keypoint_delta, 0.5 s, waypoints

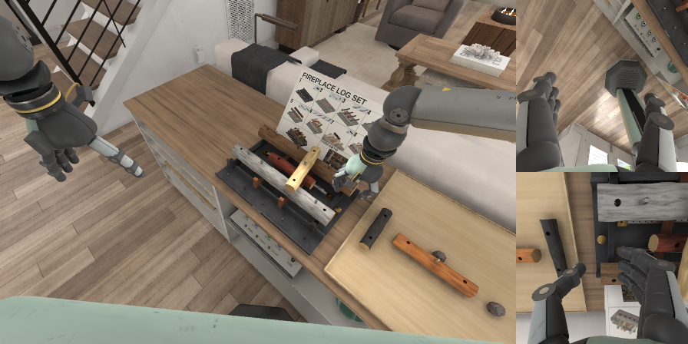R 289 581 374, -1 100 1, -76 -1 65, 48, tips 0 -34 145, 23 32 146, 0 32 147, -23 32 147. L -315 350 274, 0 100 0, 100 0 -8, 126, tips 0 76 145, 23 -74 147, 0 -74 147, -23 -74 147. Base. Camera 732, 0 80 60, 100 0 0

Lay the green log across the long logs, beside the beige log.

R501499499503502500496500505t500500500m500500500r500500500 L501500500500500500500499501 B491507413
